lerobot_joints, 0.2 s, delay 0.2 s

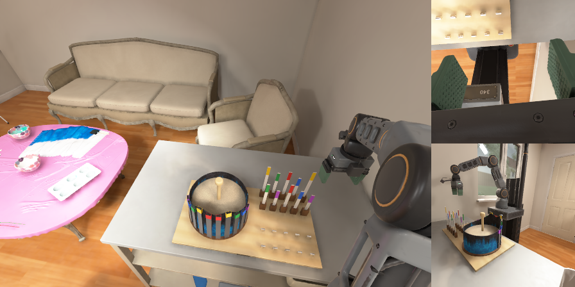R joints 18 18 99 -1 64 -24, 482 -140 1078, -2 0 -100, 10 -99 0, 88. Torso joints 538. Base. Camera 23 180 1574, 74 12 -66, 16 -99 0
{"j1.pos": 18.1, "j2.pos": 18.3, "j3.pos": 99.1, "j4.pos": -0.7, "j5.pos": 63.8, "j6.pos": -23.6, "grip.pos": 93, "t1.pos": 538.0, "forward.pos": 0.0, "left.pos": 0.0, "turn_left.pos": 0.0}

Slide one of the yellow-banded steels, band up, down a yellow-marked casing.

{"j1.pos": 13.2, "j2.pos": 27.6, "j3.pos": 87.7, "j4.pos": -6.3, "j5.pos": 69.5, "j6.pos": -47.2, "grip.pos": 37, "t1.pos": 538.0, "forward.pos": 0.0, "left.pos": 0.0, "turn_left.pos": 0.0}
